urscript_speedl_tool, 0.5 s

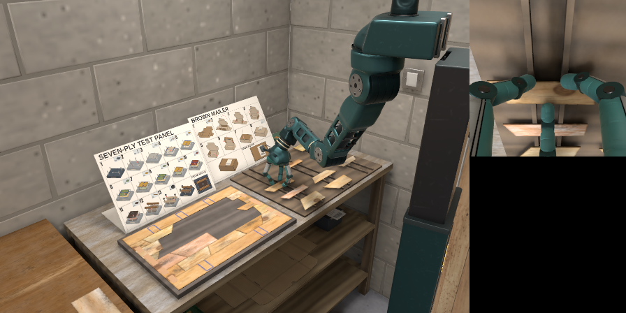R 155 832 1464, 0 100 0, 97 0 23, 39, tips 0 -26 152, 24 14 152, -26 15 153. Base. Camera 867, -1 44 90, 100 3 0

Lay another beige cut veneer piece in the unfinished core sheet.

speedl(in_tool([0.001, 0.000, -0.044, 0.00, 0.00, 0.00]), a=5)
rq_move(214)
set_thumb([0.000, 0.000, 0.000])
set_index([0.000, 0.000, 0.000])
set_middle([0.000, 0.000, 0.000])
set_base([0.000, 0.000, 0.000])
